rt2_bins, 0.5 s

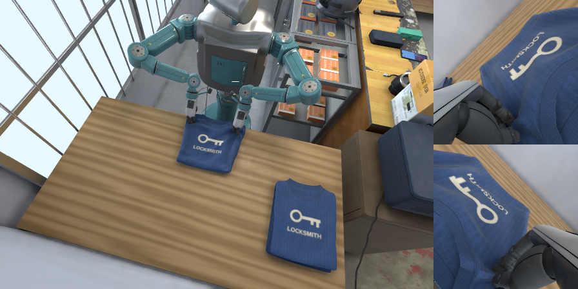R 441 -123 22, 0 0 -100, 100 1 0, 0, tips 14 38 125, 22 50 125, 8 51 124. L 440 120 23, 0 0 -100, -100 -1 0, 2, tips 16 -36 124, 21 -54 126, 3 -53 125. Base. Camera 1117 143 1045, -48 -9 -87, -25 97 4

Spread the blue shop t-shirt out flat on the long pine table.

0 132 128 148 128 128 128 255 128 128 128 128 128 128 128 128 128 132 128 148 129 127 128 255 128 128 128 128 128 128 128 128 128 128 128 128
